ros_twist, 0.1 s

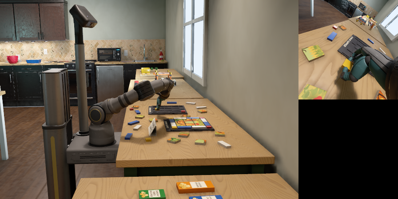R 372 325 48, -25 0 -97, 4 100 0, 12, tips 15 22 91, 14 57 92, 5 38 53. Base. Camera 252 -1536 476, 4 98 -19, 100 -4 -1

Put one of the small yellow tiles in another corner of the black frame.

twist: {linear: {x: -0.018, y: 0.194, z: -0.024}, angular: {x: 0.00, y: 0.00, z: 0.00}}
gripper: {position: 0.000}
thumb: {thumb_x: 0.000, thumb_y: 0.000, thumb_z: 0.000}
index: {index_x: 0.000, index_y: 0.000, index_z: 0.000}
middle: {middle_x: 0.000, middle_y: 0.000, middle_z: 0.000}
cmd_vel: {linear: {x: 0.000, y: 0.000}, angular: {z: 0.00}}
